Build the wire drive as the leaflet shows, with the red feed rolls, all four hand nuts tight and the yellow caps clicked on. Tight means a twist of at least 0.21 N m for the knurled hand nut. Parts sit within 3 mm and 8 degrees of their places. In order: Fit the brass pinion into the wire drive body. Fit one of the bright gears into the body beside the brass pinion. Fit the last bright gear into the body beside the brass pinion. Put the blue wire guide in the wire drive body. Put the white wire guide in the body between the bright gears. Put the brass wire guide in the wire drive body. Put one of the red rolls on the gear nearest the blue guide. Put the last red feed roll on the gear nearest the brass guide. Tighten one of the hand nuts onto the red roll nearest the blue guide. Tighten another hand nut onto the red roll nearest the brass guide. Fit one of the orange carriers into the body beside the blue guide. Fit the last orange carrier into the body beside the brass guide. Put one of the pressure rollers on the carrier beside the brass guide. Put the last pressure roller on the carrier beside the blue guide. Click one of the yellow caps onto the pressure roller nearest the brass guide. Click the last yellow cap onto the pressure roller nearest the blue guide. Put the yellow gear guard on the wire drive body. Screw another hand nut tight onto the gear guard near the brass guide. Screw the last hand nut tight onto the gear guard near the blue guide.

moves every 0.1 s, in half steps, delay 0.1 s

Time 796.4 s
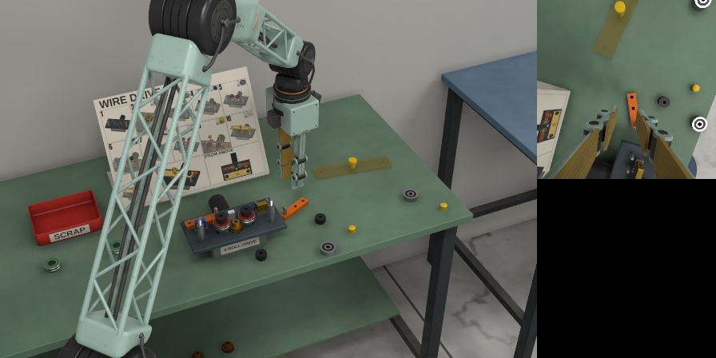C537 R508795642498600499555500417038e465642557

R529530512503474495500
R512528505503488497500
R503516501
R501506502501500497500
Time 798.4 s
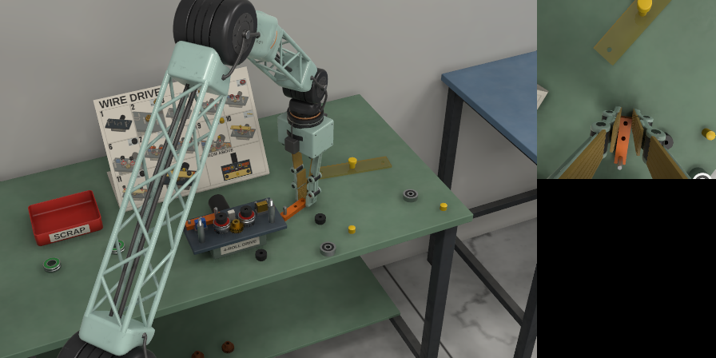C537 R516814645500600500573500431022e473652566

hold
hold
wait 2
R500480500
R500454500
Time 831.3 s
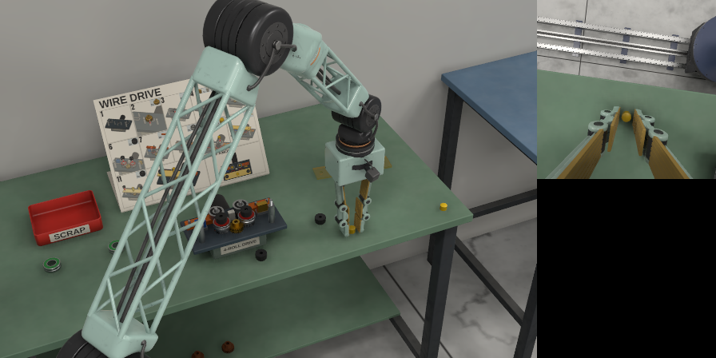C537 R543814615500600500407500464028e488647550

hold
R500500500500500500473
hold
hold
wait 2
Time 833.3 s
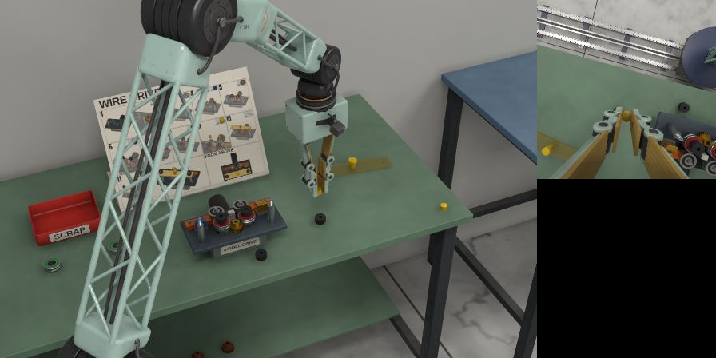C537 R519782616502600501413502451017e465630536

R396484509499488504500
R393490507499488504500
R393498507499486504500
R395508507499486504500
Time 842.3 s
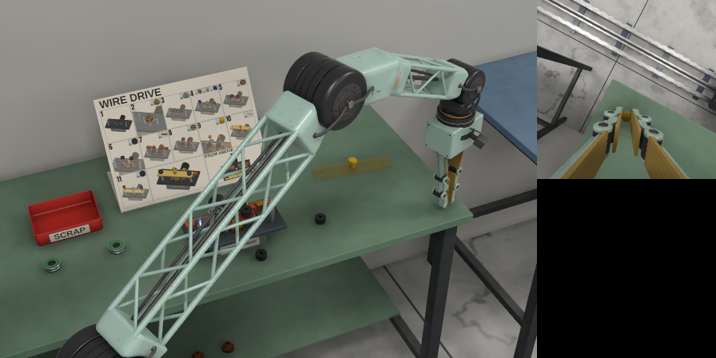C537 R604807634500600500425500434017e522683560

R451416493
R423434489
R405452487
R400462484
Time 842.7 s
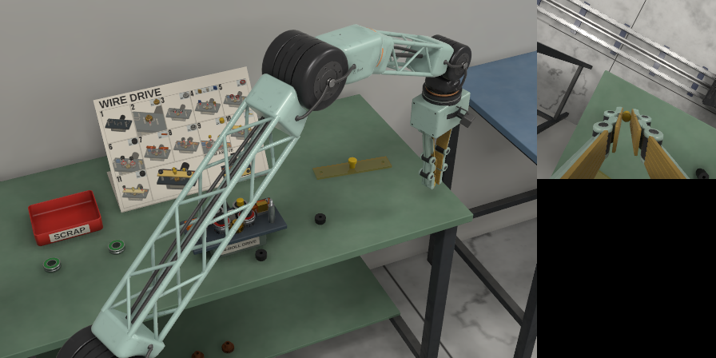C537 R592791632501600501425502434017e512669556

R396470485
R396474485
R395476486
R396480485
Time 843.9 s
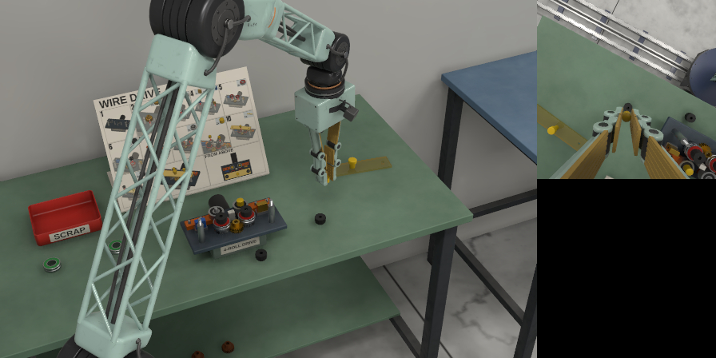C537 R524779622502600501425502434017e468633539

R395498486
R394498484
R392500485
R392502485
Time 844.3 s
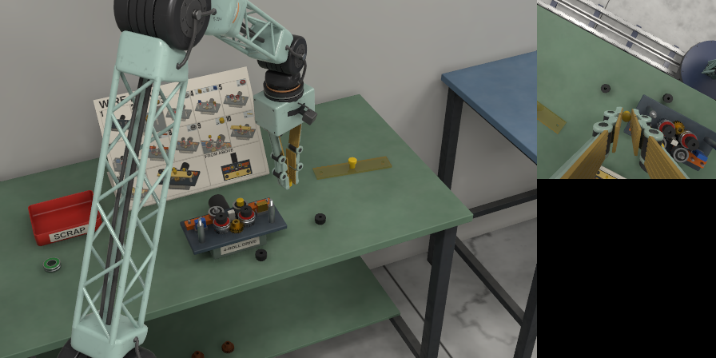C537 R501778619502600501425502434017e455626534

R394506484
R395508486
R393514486
R397518487
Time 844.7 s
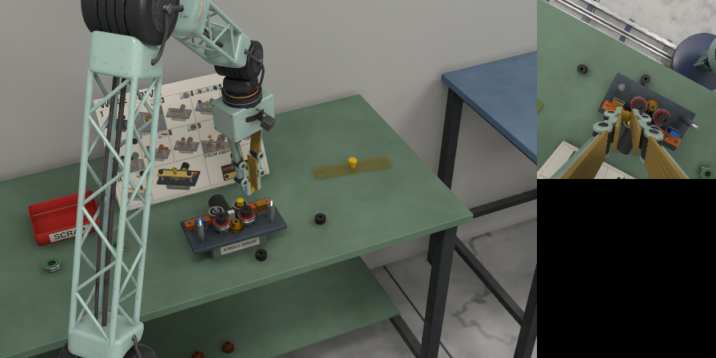C537 R478780616502600500425502434017e444622530

R410524487
R427528490
R456532495
R481530500
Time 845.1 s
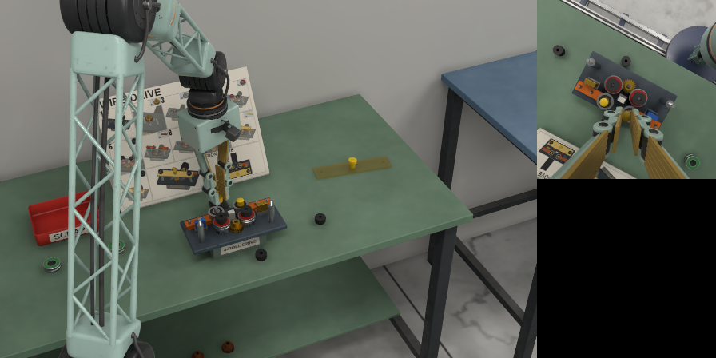C537 R460785613502600500425501434017e436620529

R496520501
hold
R501500502
hold
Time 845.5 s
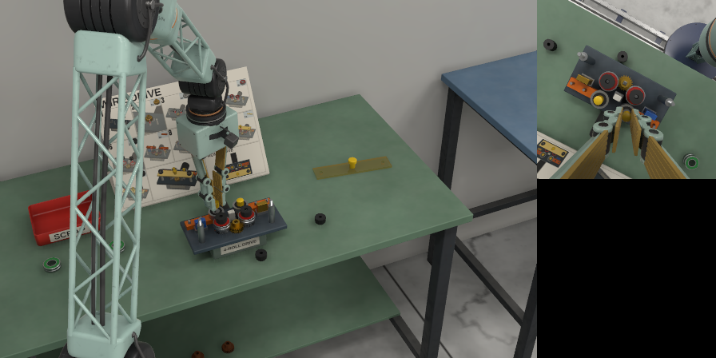C537 R459788613500600500425500434017e437622531

hold
hold
R500500500
R500504500
R500506500
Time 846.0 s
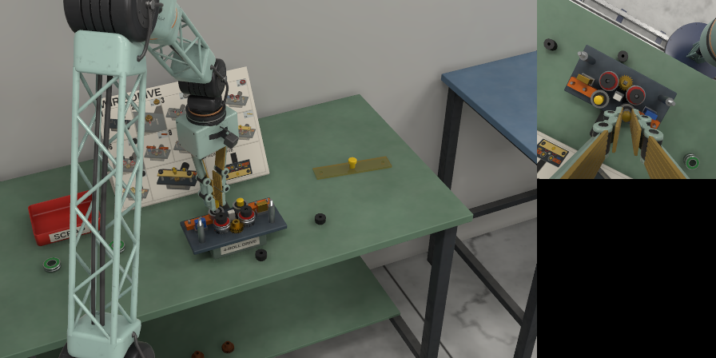C537 R459788613500600500425500434017e437622532

R500510500
R499510498
R500512500
R500512500
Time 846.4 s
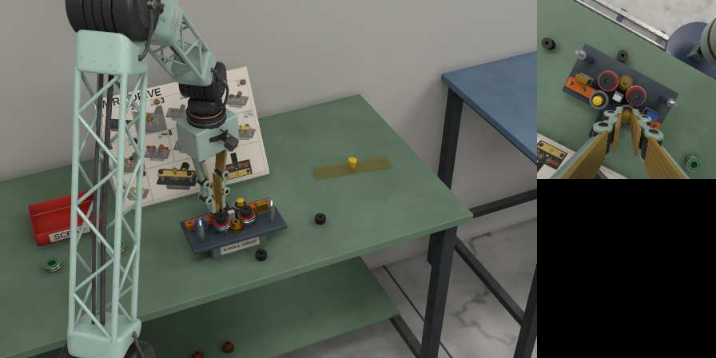C537 R459791613500600500425500434017e437622533

R500512500
R499510498
R499510498
hold
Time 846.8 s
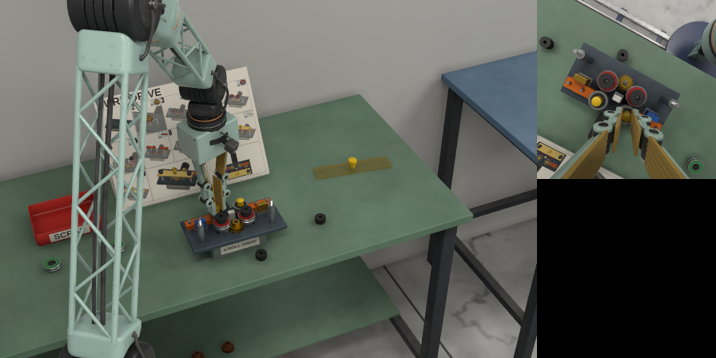C537 R459792613500600500425500434017e437623534

hold
R500500500
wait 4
R500500500500500500514
R500500500500500500507
hold
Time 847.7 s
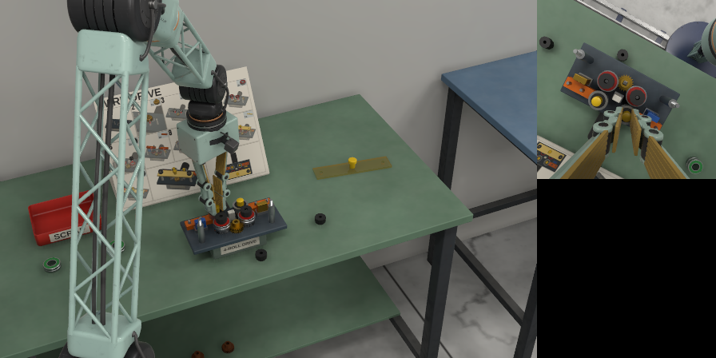C537 R459792613500600500425500434017e437623534

hold
hold
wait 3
R500482500
R506466506
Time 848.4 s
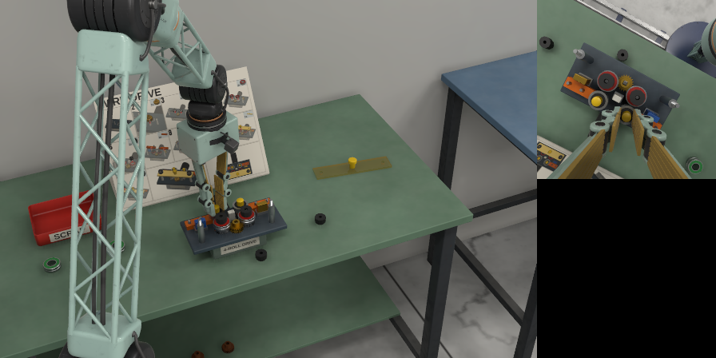C537 R459792613500600500425500434024e437623534

R536462526500506500500
R569474551500512500503
R585484563498514501500
R589490568500514500504
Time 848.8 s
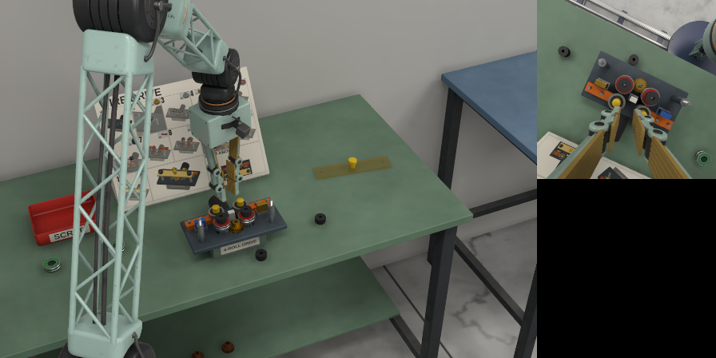C537 R469785620500600500421500438027e440623534

R591496567499514498500
R593500567501514497503
R591502567501512497500
R591504567503512497503
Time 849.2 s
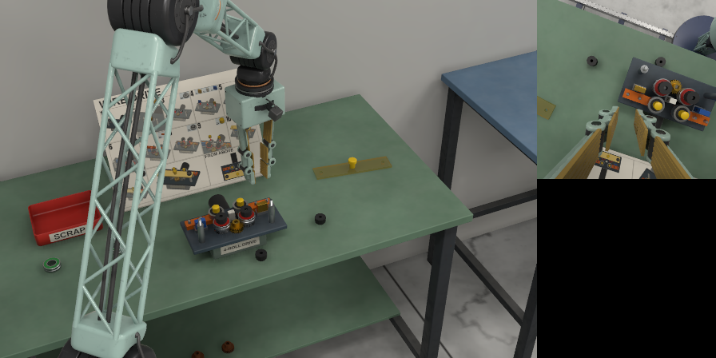C537 R488783635498600499415498447033e450630545

R591506567503514495500
R593508567503514495503
R591510567503514497500
R591512567503514497500
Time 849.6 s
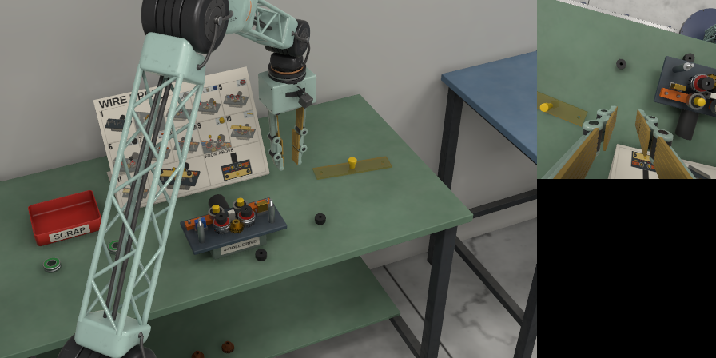C537 R507784649498600498411498455039e461640556

R591514567503514495500
R591518567503514495500
R591522567505514496500
R591526567505514496504
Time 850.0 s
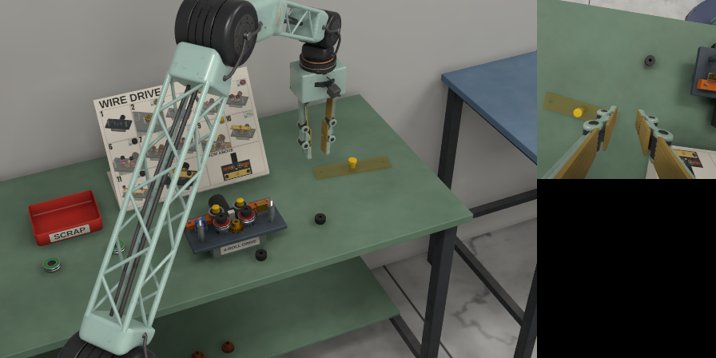C537 R526787663499600498406498465039e473654568

R588532564503514497500
R583538561503514497500
R570550553503512497500
R555554539504510494504
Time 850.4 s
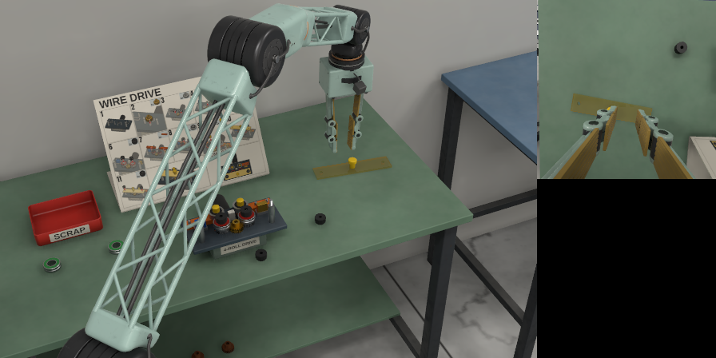C537 R543794676498600498403498475039e485672580

R533550523504506494504
R513536508505502496504
R503518503503502497497
R500508500
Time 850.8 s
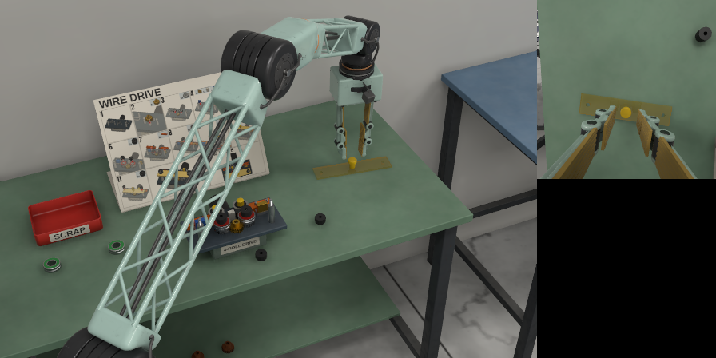C537 R549803680499600499402499478040e491682585

hold
hold
hold
hold
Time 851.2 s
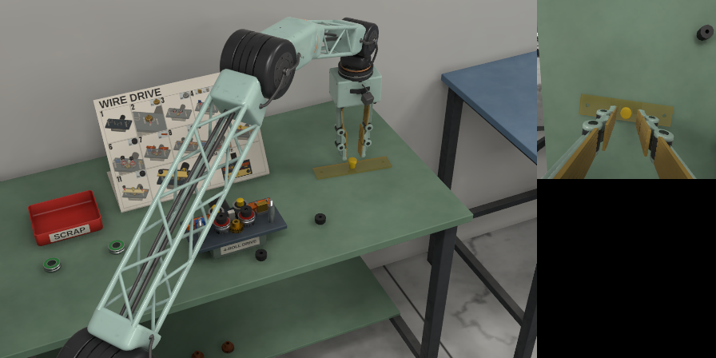C537 R549803680500600499402500479040e491682585

R500516500500500500494
R502530499
R503536501
R500528500
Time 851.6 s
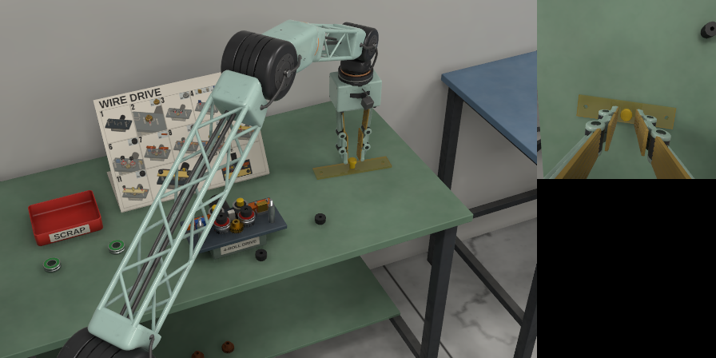C537 R549807680500600499402500479034e491683586

R500514500502500499500
R500504500
hold
hold
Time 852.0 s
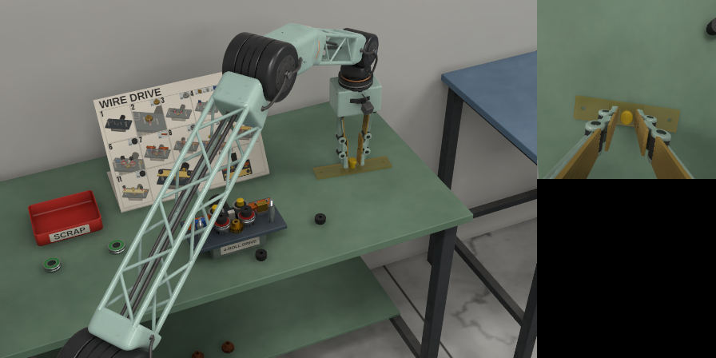C537 R549810680500600500402500479034e491684586

R500500500500500500466
hold
hold
hold
hold
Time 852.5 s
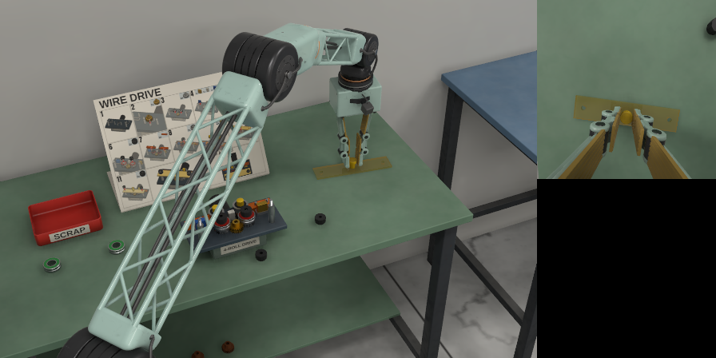C537 R549810680500600500402500479023e491684586

hold
hold
hold
R500478500
R499452498
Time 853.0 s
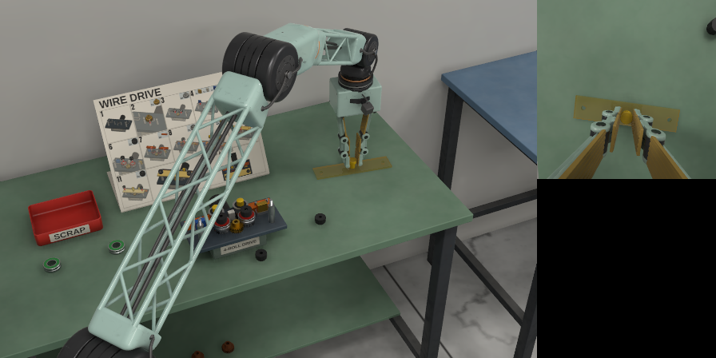C537 R549810680500600500402500479022e491684586

R494422494
R487412487
R469416468498498501500
R450430449498496501500
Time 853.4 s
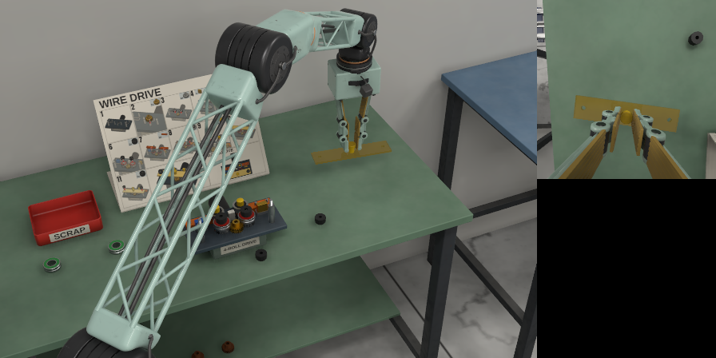C537 R547793678501600501402501479022e489677582

R437446436498496501500
R431454430496496501500
R430464426497496503500
R428468427495496504500
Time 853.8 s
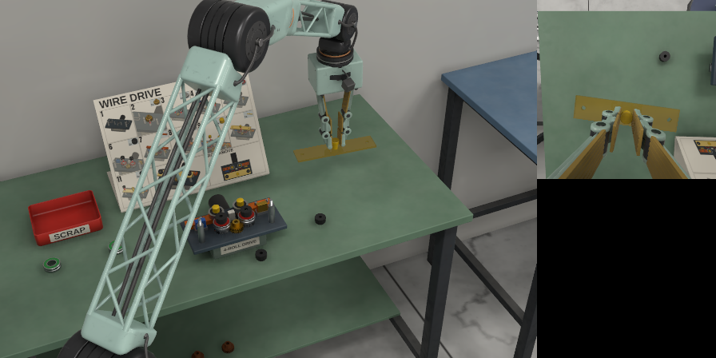C537 R534783665502600502403502476022e478657570

R427472425495496504500
R428476427495494504500
R427478425
R427480425497496503500
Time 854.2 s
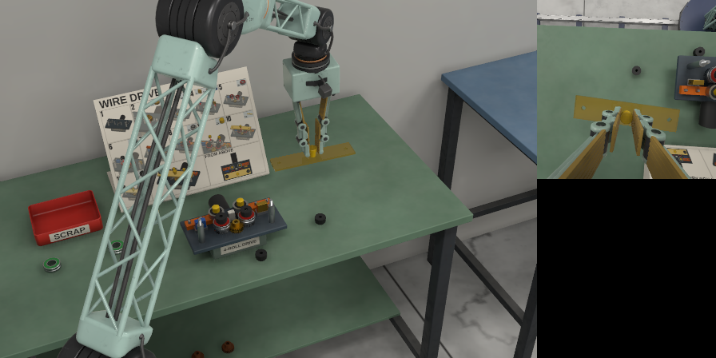C537 R518777648501600502404502472022e467642556

R427484425497496503500
R425486423495496504500
R425488425495496504500
R427488425495496504500
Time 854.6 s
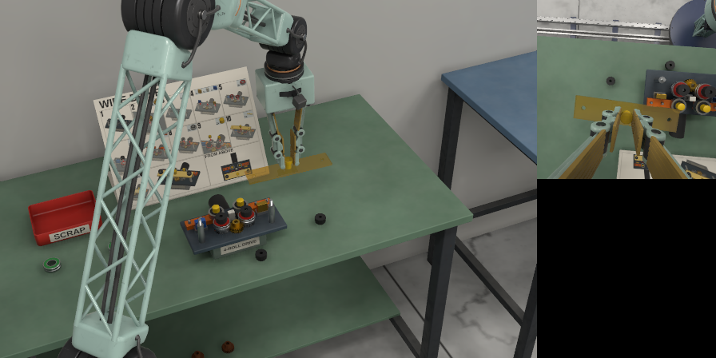C537 R502774632501600502405502470022e457630542

R427490423497496503500
R425494423497496503500
R425496423497496503500
R429500429495496504500
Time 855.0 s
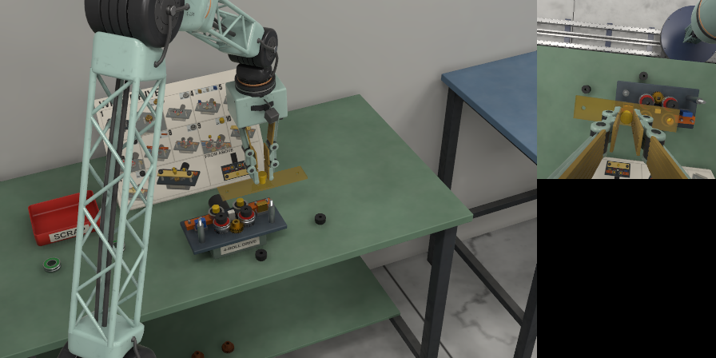C537 R486772616502600502406502467022e446621527

R437504434495496504500
R447510446497496503500
R466518465
R484520484
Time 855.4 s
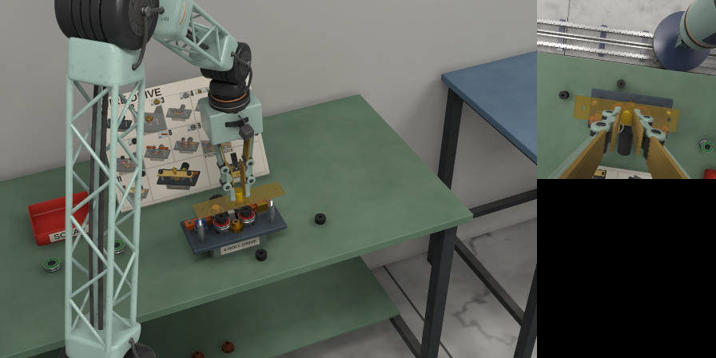C537 R473774602501600501407502464022e438616516

R497516497
hold
R500500500
hold
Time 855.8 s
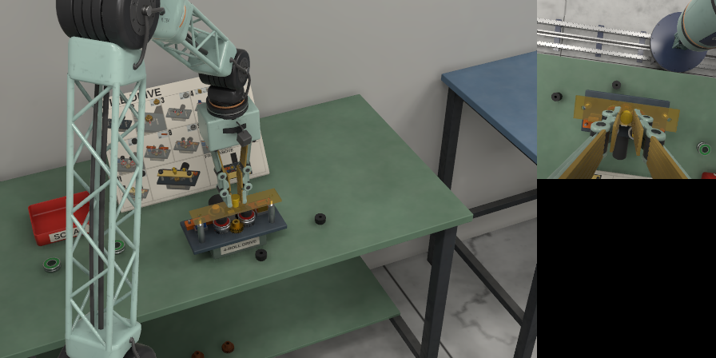C537 R472776601500600500407500464022e438616517

hold
R500500500
R500504500
R500506500
R500508500
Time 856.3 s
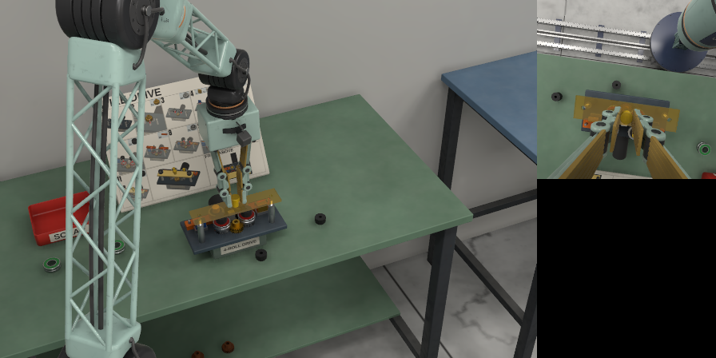C537 R472776601500600500407500464022e438616517

R500510500
R500512500
R500512500
R500510500
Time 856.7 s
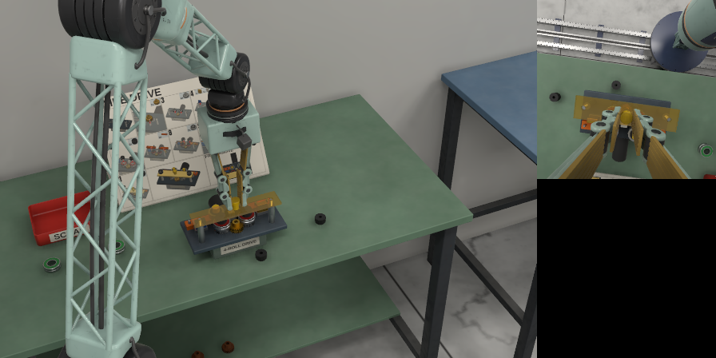C537 R472779601500600500407500464022e439617518

R500510500
R500512500
R500512500
R500508500
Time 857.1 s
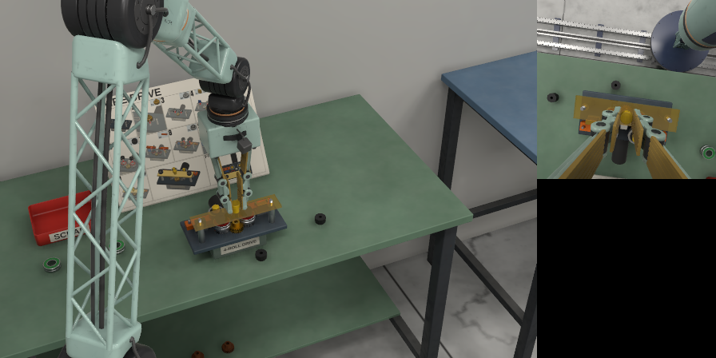C537 R472781601500600500407500464022e440618520

hold
hold
R501502502500500500514
R501502502500500500508
hold
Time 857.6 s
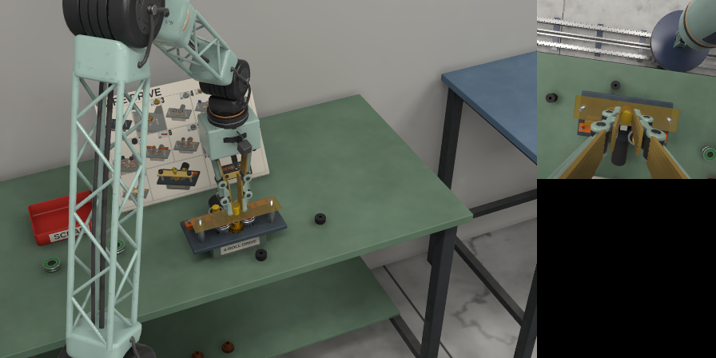C537 R472782601500600500407500464022e440618520

hold
hold
hold
R500478500
R500454500
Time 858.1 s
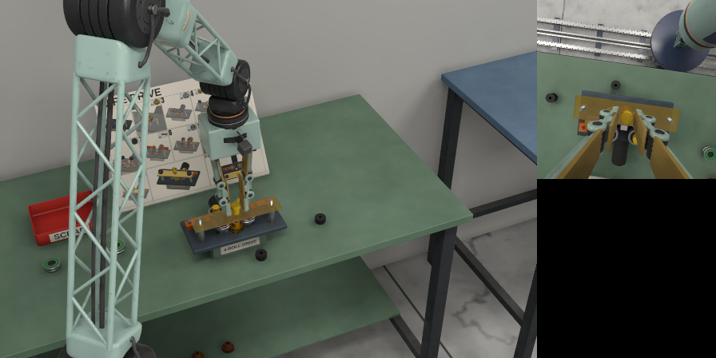C537 R472782601500600500407500464030e440618521

R499426498
R505418503498496501500
R532436513498480501500
R560472529498462501504
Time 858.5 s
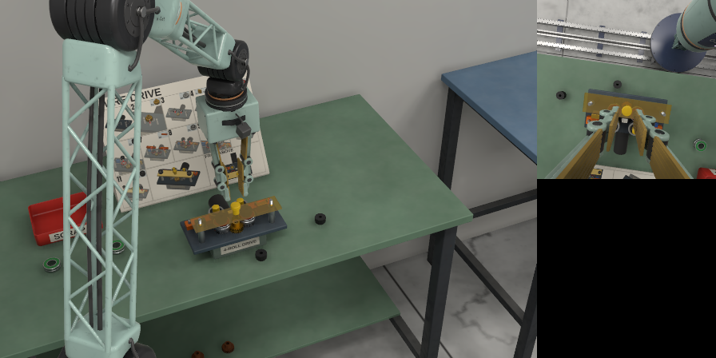C537 R473768602500600501407501463030e437615512

R579508537498450501500
R586528537498444501508
R586542537499442498500
R584546538501440497504
